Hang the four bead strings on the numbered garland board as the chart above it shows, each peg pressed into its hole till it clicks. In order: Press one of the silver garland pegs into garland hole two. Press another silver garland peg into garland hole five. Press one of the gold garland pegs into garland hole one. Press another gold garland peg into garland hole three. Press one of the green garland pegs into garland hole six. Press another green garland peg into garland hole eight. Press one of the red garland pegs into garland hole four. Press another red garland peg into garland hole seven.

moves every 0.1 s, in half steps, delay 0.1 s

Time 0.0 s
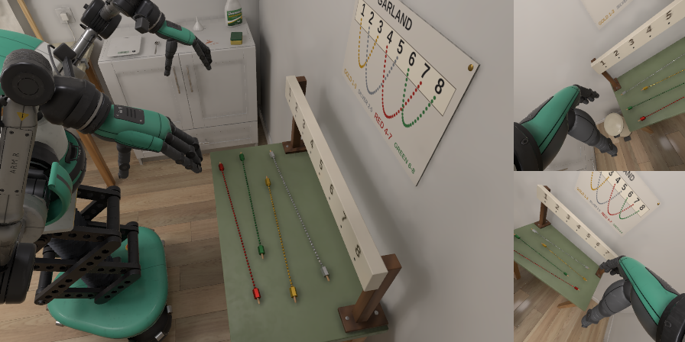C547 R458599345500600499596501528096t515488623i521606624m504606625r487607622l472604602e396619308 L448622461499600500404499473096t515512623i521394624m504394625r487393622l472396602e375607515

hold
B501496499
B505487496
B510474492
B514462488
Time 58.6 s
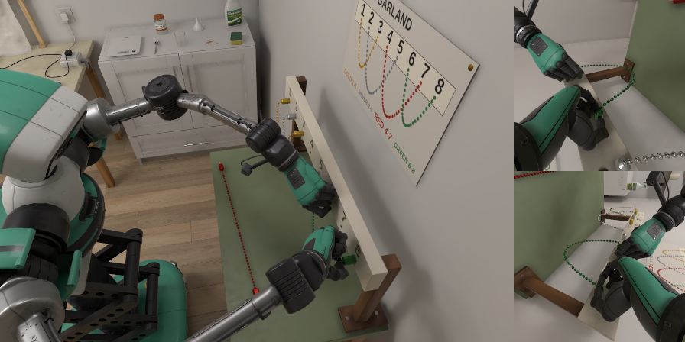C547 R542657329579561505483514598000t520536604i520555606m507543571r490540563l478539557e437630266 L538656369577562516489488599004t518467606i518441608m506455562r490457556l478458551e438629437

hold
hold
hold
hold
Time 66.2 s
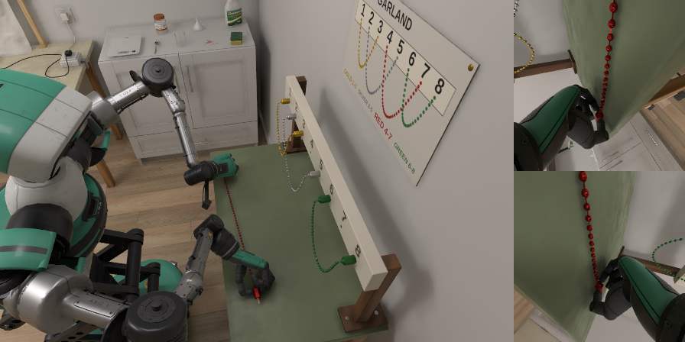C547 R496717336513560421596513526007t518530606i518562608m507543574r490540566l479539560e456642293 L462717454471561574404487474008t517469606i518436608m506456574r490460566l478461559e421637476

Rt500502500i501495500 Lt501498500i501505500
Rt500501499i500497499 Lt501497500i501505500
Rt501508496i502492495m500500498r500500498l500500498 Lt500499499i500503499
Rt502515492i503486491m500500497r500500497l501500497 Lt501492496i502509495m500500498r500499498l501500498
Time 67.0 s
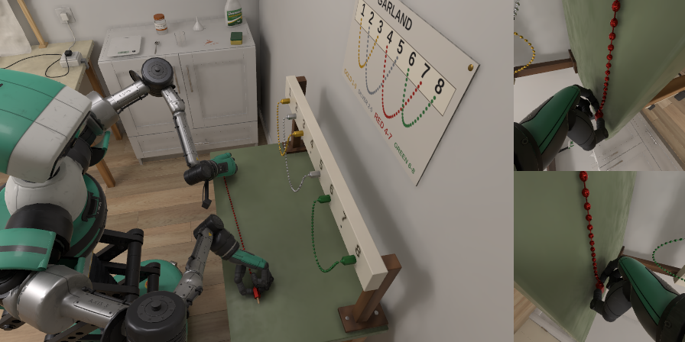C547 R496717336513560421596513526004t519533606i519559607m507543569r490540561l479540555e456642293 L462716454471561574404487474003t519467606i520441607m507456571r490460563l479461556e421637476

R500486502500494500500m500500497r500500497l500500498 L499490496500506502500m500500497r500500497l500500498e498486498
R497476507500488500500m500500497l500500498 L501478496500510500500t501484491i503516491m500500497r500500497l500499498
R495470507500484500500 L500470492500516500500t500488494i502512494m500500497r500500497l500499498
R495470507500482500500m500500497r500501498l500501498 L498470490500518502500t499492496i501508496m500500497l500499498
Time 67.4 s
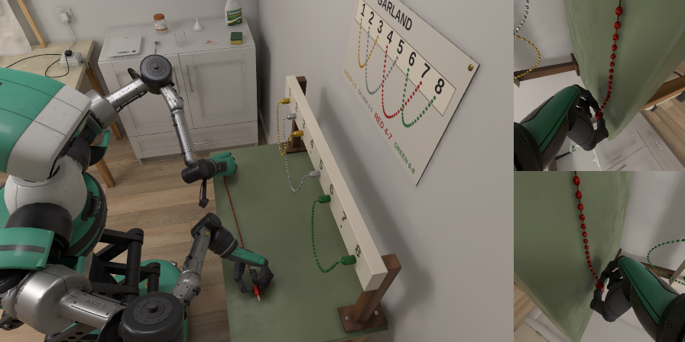C547 R496713337519560422593513533004t518533606i518560607m507543566r490540559l479540553e454639291 L462713453477561576403486481003t519467607i518441608m507456567r490460559l479460554e419633476

R495472507500482500500 L500472492500518500500m500500497r500499497l500499498
R497484507 L501484496m500500497l500499498
Rm500501499r499501499l500501499 L500494498m500499498
Lr499499499l500499499
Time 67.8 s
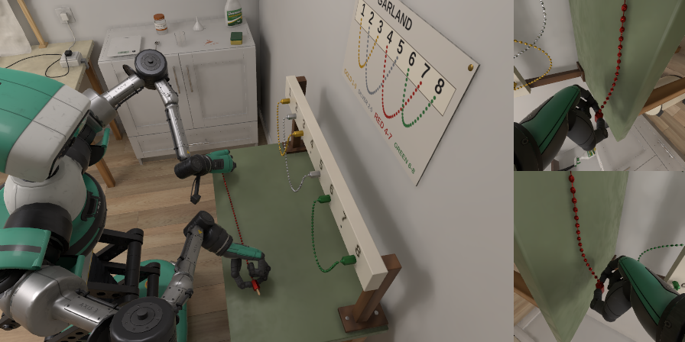C547 R495709338525560424590514541004t518533606i518560607m507544563r490541557l478541552e453637288 L462709452483561578402486489004t518467607i518441608m507456563r491459556l478459551e417631478

hold
R500496500500498500500m500501500r500502499 L500496500500502500500
R502480500500494500500e495480495 L502482500500508500500r500498500
R504462499500488500500e488472482 L506464501500514500500
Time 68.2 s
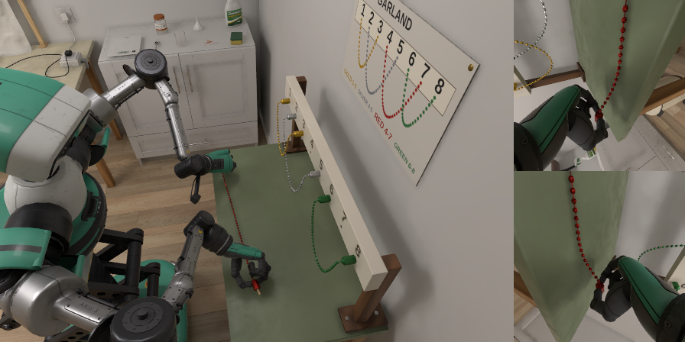C547 R496708338527560424590514542004t518533606i518560607m507545563r490543556l478542551e453636288 L463708452485561578401486492004t518467607i518441608m507455563r490458556l478458551e416630479

R506448501500480500500 L512448499500522500500
R513440501500474500500 L518440498500528500500
R517438502500472500500 L523438493500532500500e452494534
R519442504500470500500t499506496i501493496 L526442490498536502500e453500529
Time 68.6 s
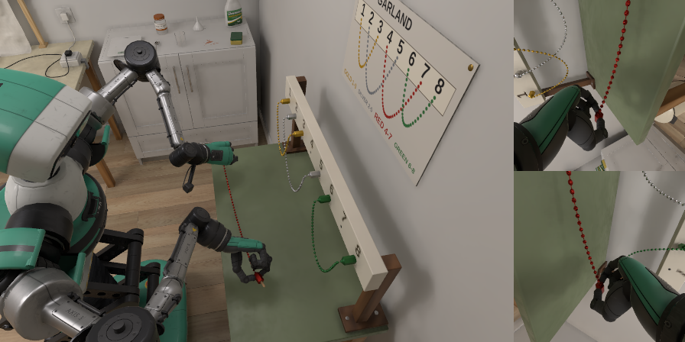C547 R499696339539560430581514557005t518533606i518560607m507545563r490543556l478542551e448630280 L467696451501561579402486511004t518467607i518441608m507455563r490457556l478458551e408626484

R521448503500468500500t500508495i502491495 L532448487498538502500t501490494i502510494e458490522
R523452503500466500500t500510494i502489494 L535450482500536500500t501488493i502512493
R523456503500466500500t500511493i502488493 L535454475500536498500t501486492i503513492
R523456503500468500500t500513492i503486492e467492464 L539456473498538498500t501484491i503515491
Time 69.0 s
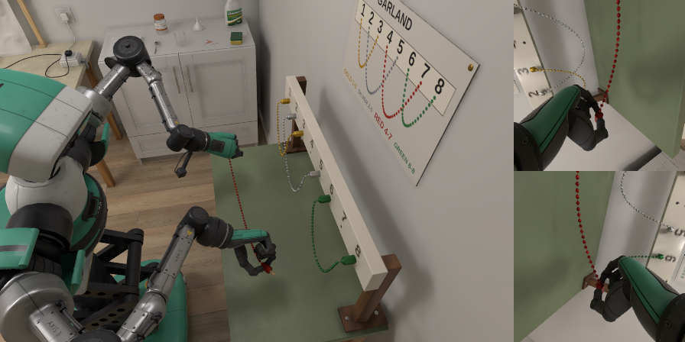C547 R504686340554560442564515575004t518533606i518560607m507545563r490543556l478542551e440628271 L475685446521562576408486538004t518467607i518441608m507455563r490457556l478458551e400624488

R524456505500468500500t500515491i503485491e468490468 L541458464498538500500t501482490i503516490
R524458505500468500500 L544458457498538500500t502482489i501517489
R524458505502468502500t501517490i504482490 L548456448498538500500
R523458503502468502500i502482490 L550458441498536500500
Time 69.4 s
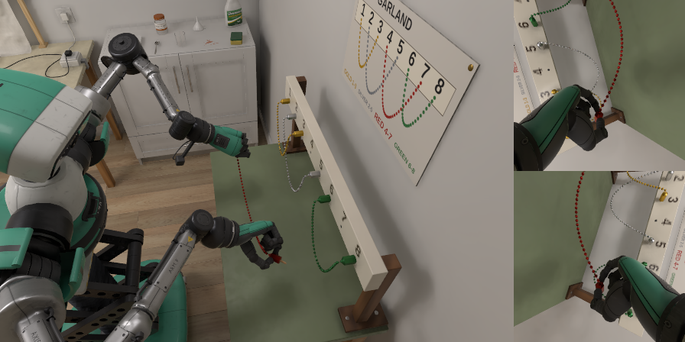C547 R510676342566561456545515588004t518533606i519560607m507545563r490543556l478542551e434627265 L486676437541563566423486562004t518467607i518441608m507455563r490457556l478458551e400622487

R526458504500466500500 L551458437498538498500e520478479
R526460504500466500500 L553460437498538498500
R526460504500468500500 L554460438498538500500
R526462506500468502500 L554462438498538500500
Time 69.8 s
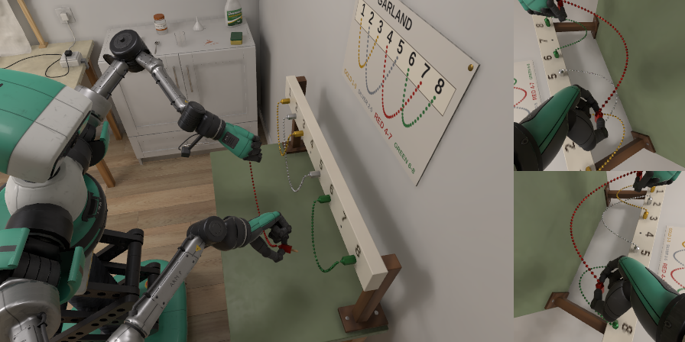C547 R516668343574561474522515596004t518533606i519559608m507545563r490543556l478542551e431627262 L497668423558563552442486581004t518467607i518441608m507455563r490457556l478458551e405618482

R528464506500466502500 L554464440498538498500
R532466507500466500500 L555466444498538500500
R538470506500466500500 L558472456498538500500
R543474509500468500500 L558476466498536500500
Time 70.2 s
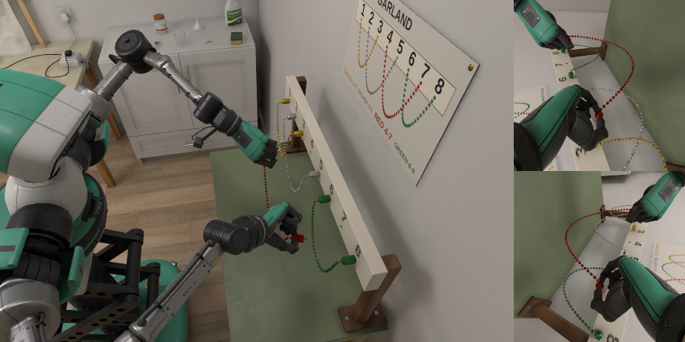C547 R523660345578562492498514599004t518533606i519559608m507545563r490543556l478542551e432626263 L510660410570564533467487593004t518467607i518441608m507455563r490457556l478458551e411616476

R541480509500470500500e523500521 L552482478498532500500
R539484508500474500500 L546486485498528500500
R534488505500482500500 L535492492500520498500e522518489
R526494504502490500500 L526494496500514498500e516512490
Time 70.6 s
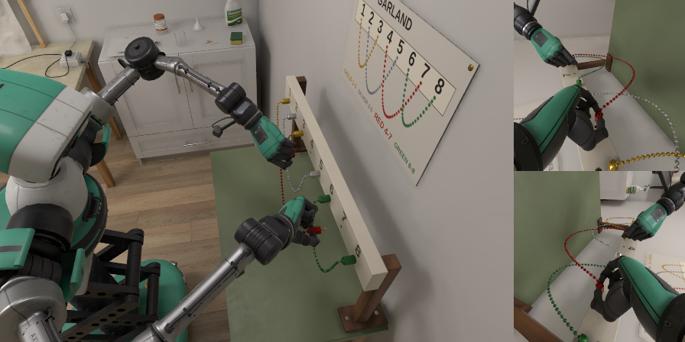C547 R532657347578562506480514597004t518533606i519559608m507545563r490543556l478542551e437627267 L520657406575564518486488598004t518467607i518441608m507455563r490457556l478458551e418620473

R513496501502496500500t501516490i503484490 L512496499t501483490i503516490
R504500501500498500500t501512493i502488493m500500499r500500499l500500499 Lt500488493i502512493m500499499r500500499
R500498500t500508496i501491496 Lt500492496i502508496
Li501508496
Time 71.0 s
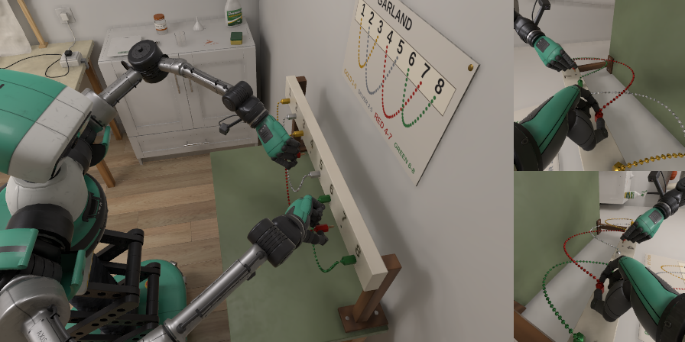C547 R534657348578562509478514597004t518533607i519559608m507545562r490543555l478542550e438628269 L522657406576564516489489599004t518467607i518441608m507455562r490457556l478458551e419621472

Lt500492495
Ri502491495l500500501
hold
R500498500
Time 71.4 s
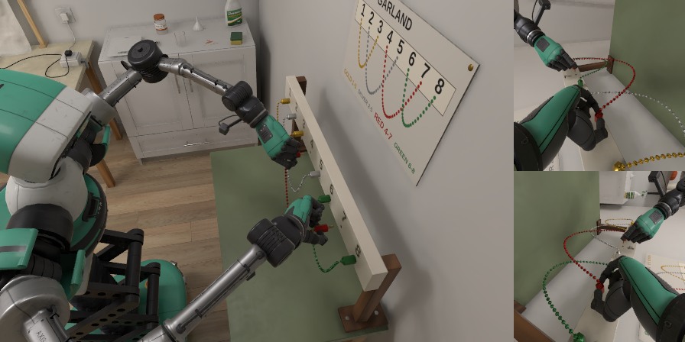C547 R534657348578562509478514597004t518533607i518559608m507545562r490543555l478542551e438628269 L522657406576564516489488599004t518467606i518441608m507454562r490457555l478458551e418621472

hold
hold
hold
hold
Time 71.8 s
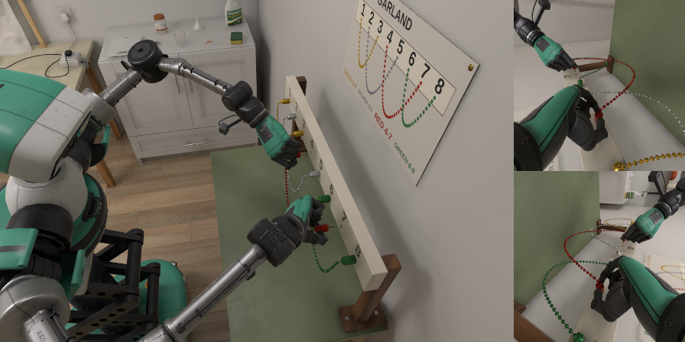C547 R534657348578562508479514597004t518533607i519559608m507545562r490543555l477542551e438628269 L522657406576564516489488599004t517467606i518441608m507454562r490457555l478458551e418621472

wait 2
R504500499 L504500501
R508502500 L507500503
R513502501 L511500504
R515500503502500498500 L513500503
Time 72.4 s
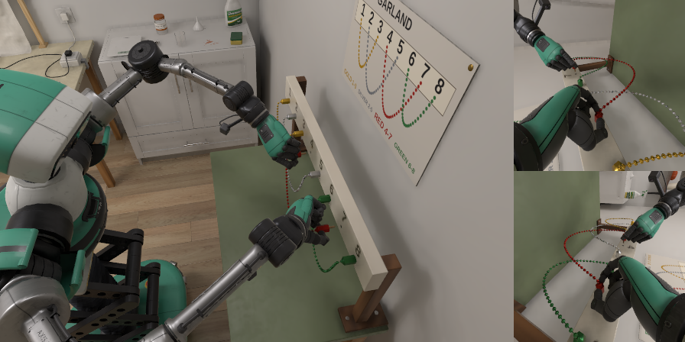C547 R535657348578562508478514597004t518533607i519559608m507545562r490543555l477542551e439628270 L523657406576564516489489599004t517467606i518441608m507454562r490457555l478458551e419622472

R515498503 L515500503
R513500503 L513498503
R511500502 L511498504
R509498502 L509498502
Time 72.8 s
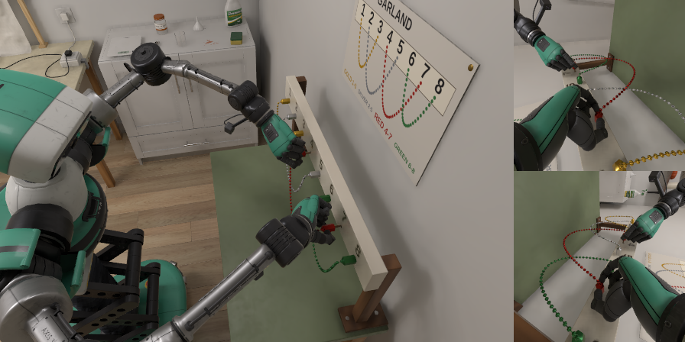C547 R538657348578561509479514597004t518533607i519559608m507545562r490543555l477542551e441629271 L526657407575564516489489599004t517467606i518441608m507454562r490457555l478458551e421623470

R506498501 L506500501502500498500
Rt501509495m500500501r500500501l501500500 Lt500491495i502510495m500500501
R502500502t501511494i502489494 L502500502500500500500t500489495i502511494
Rt501513493i502487493 Lt501487493i503513492
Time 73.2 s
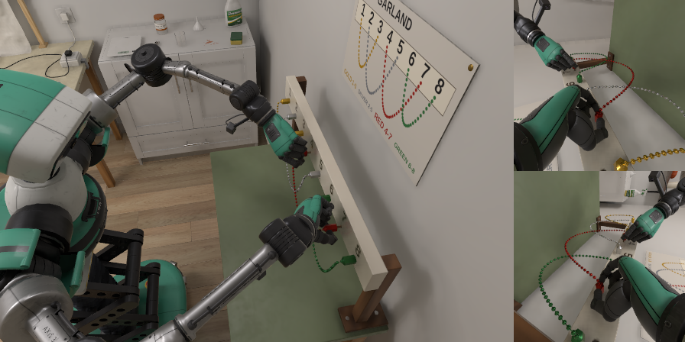C547 R539657348579561509479514597004t518533607i519559608m507545562r490543556l478542551e441629272 L527657407576563516489488599004t518467606i518441608m507454562r490457555l478458551e421623470

Rt501515492i502486492 L502500500t501485492i503514491
Rt501516490i503484490 Lt501484491i503516490
Rt501518489i503483489 Lt501482489i501517489
hold
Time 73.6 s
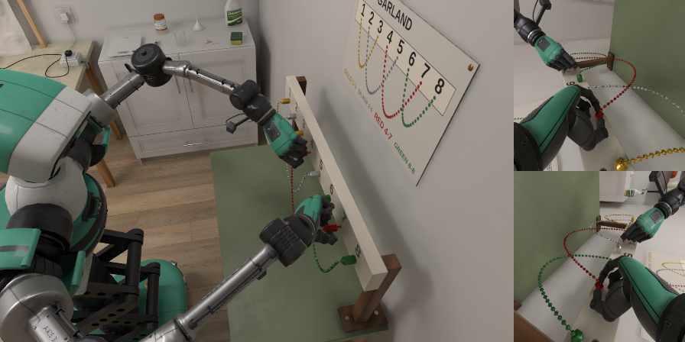C547 R539657348579561509479513597004t519533607i519559608m507545563r490543556l478542551e441629272 L527657407576563516489488599004t518467607i518441608m507454563r490457555l478458551e421623470

Rt501516491i503485491 L502500502
Rt501518489i503483489
R504500501 L505500503
R508500500t500516491i503485491m500500499r500500499 L507500503
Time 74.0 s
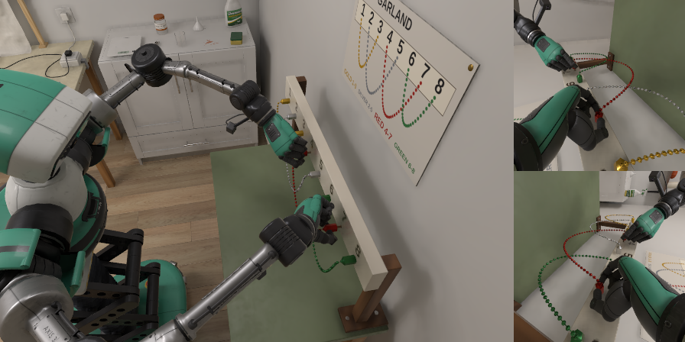C547 R539657349579561509479514597004t519533607i518559608m507545563r490543556l478542551e442629272 L527657407576563516489488599004t518467607i518441608m507454563r490457555l478458551e421623470

R508500500t500514492i503487492 L509500504
R510502500t500516491i502485491 L511500504
R513502501t500518489i503483490 L513502503
R515502501 L513502503
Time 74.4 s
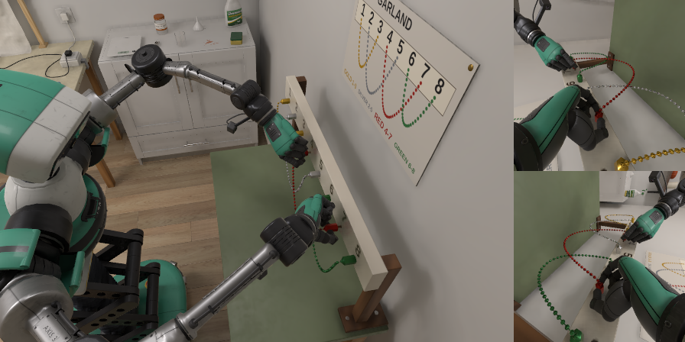C547 R540657349579561509478514597004t519533607i519559608m507545562r490543555l478542551e442629273 L528656407576563516489488599004t518467607i518441608m507454563r490457555l478458551e422624469

R511502502i502483489 L511500504
R513504501 L513502505
R515504501 L516502507
R519504502 L518502506
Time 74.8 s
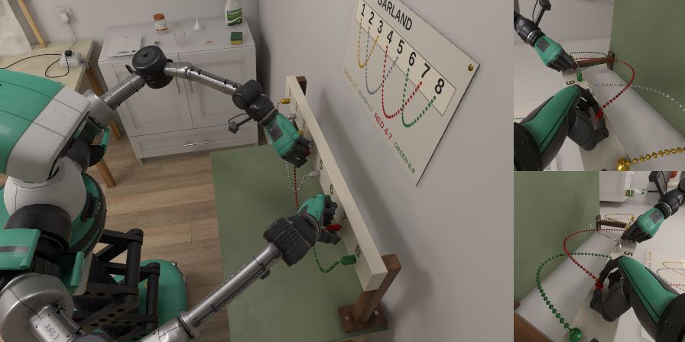C547 R541657349579561509478514597004t519533606i520559608m507545562r490543555l478542551e443629274 L529656407576563516489488599004t520467606i518441608m507454563r490457555l478458551e423624469

R521504501 L520504506
R523504501 L522504507
R525506502 L525504509
R525506502 L527504508
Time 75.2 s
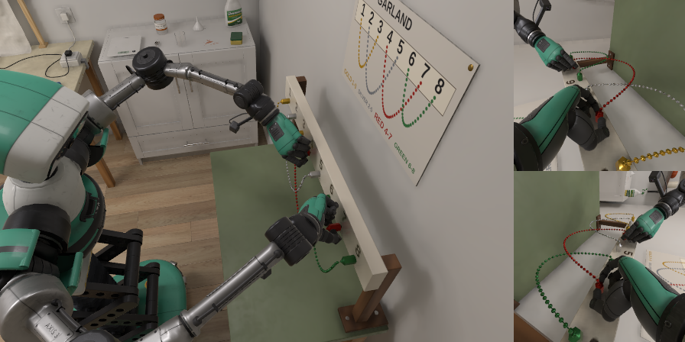C547 R542656349579561509478514597004t520533606i520559608m507545562r490543555l478542551e444629275 L530656407576563516489488599004t521467606i518441608m507454563r490457555l478458551e424625468

R521504501 L525504509
R523504501 L522504507
R523504501500502500500
hold
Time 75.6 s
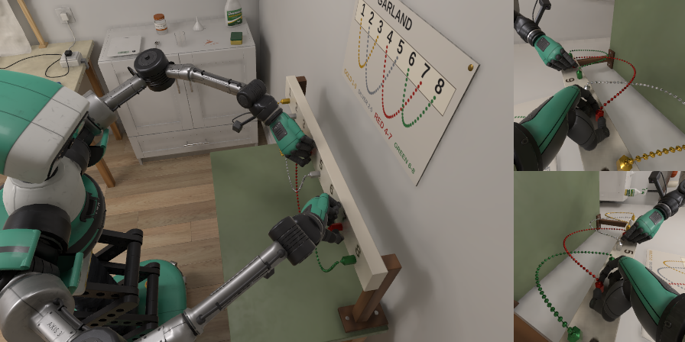C547 R543657349579561509478514597004t520533606i520559608m507545562r490543555l478542551e444629275 L531656408576563516489488599004t521467606i518441608m507454563r490457555l478458551e425626467

hold
Lt497482489
hold
Rt499512494i501488493 Lt498488494i502512494
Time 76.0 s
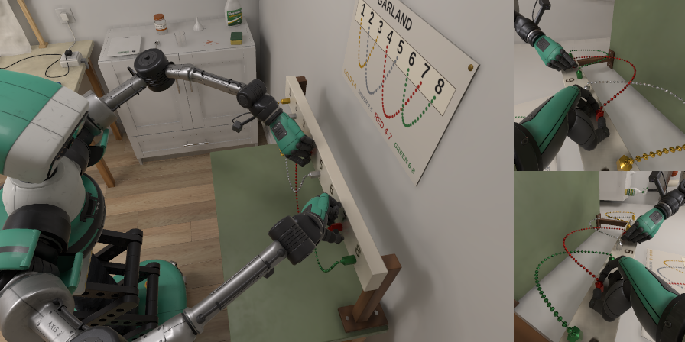C547 R543656349579561509479514597004t520533606i520559608m507545562r490543555l478542551e444629275 L531656408576563516489488599004t521467606i518441608m507454563r490457555l478458551e425626467

R516504500t500503499i500497499 L514504507t499497499i500503499
R512504499t500499500i501500500 L512504506t500501500i500499500
R506504499t500498500i501501500 L507504505t500502500i500499500
R491504498t500497500i500502500e492496492 L492502502t500503501i500498500e492488502
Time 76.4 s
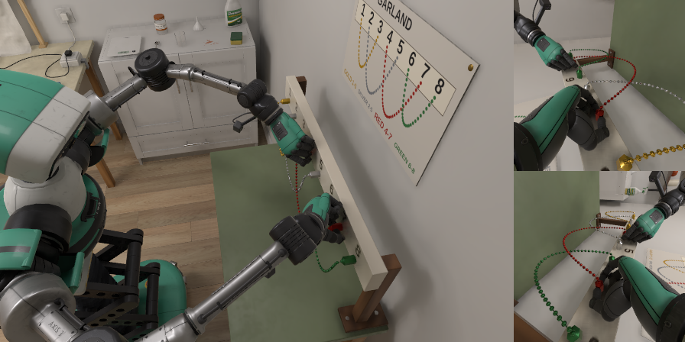C547 R544657349579561508479514597005t521533606i520560608m507545562r490543555l478542551e445629275 L532656408576563516489488599005t520468606i518440608m507454563r490457555l478458551e424625468

R470500497t500497500i500502500e483492481 L473500498t500503501i500498500
R451494493t499493501i499508500m500499503r500499502l500499501e475490471 L455496492t499507501i499493499m500501503r500501502l500501501
R433490485t497490502i498512500m500499506r500498506l501497503e461496456 L434492490t497510500i498487499m500501506r500502506l501502505
R419486478m500500507r500499504l500499504e446498445 L418486492t497508499i499489500r500501504l500502504
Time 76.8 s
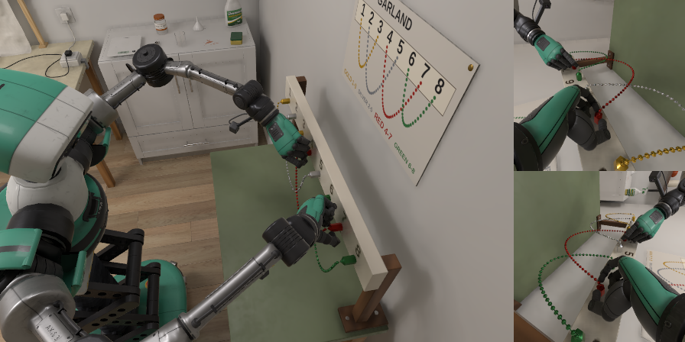C547 R537657348579561508479514597013t520527606i519566608m507544564r490542556l478541551e438628268 L526657407576563516489488599014t520474607i518435607m507455565r490458557l478458551e419621472

R411478469t497496500i498505500m500500506r500498504l500499503 L406478495i499494500m500500506r500503504l501502506
R412476465m499500506r500499505l500501504 L403476500i500499500m500501505r500501505
R421476469498500500500l501499505 L415474503t499500500m500501505l501501504
R436480474 L431478503r500499503
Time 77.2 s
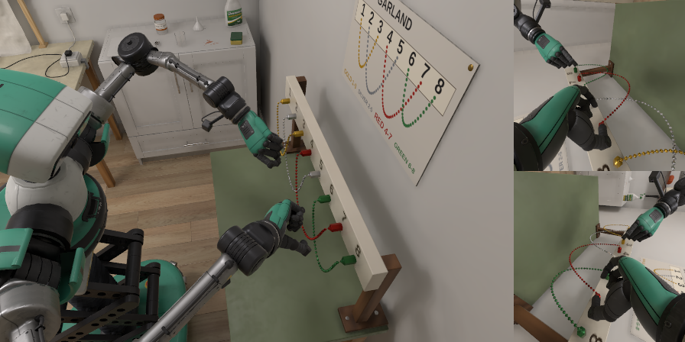C547 R518652341579561509479513597023t517521607i517573608m506544572r490540563l478540556e426630257 L506652407576563516489488599023t517480606i516426607m507456572r490460563l479461558e407618481

R454486480m500500501r500500502 L451484503r500500502l500500501e467492518
R472490486 L469492501
R487494495 L485496499
hold
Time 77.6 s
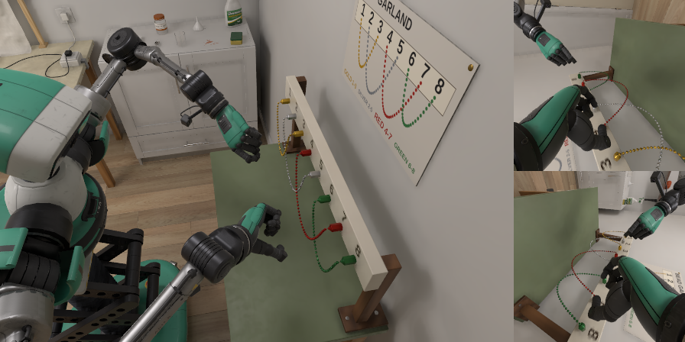C547 R509649338579561508479514597023t517521607i517573608m506544574r490540566l479539559e421632253 L496649407576563516489488599023t517480606i517426607m507457574r490460566l479461559e402617483

hold
hold
hold
hold
